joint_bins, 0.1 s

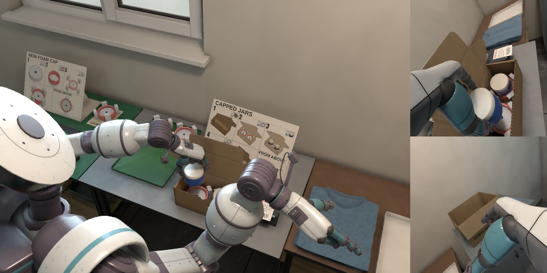R joints 48 -4 20 135 115 99 -107, 513 -535 531, 65 -49 -58, -61 -79 0, 83, tips 21 -14 152, 22 125 154, 8 54 93. L joints 55 43 -53 114 45 -68 18, 647 91 204, 5 5 -100, -78 63 -1, 50, tips 21 -10 153, 21 -104 155, 9 -56 79. Torso joints 542. Base. Camera -129 -640 1376, 56 48 -68, 63 -77 -2

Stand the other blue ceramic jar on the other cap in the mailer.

128 128 128 128 128 128 128 179 128 128 128 128 128 128 128 128 128 127 128 128 127 127 129 127 75 128 128 128 128 128 128 128 128 128 128 128 128 128
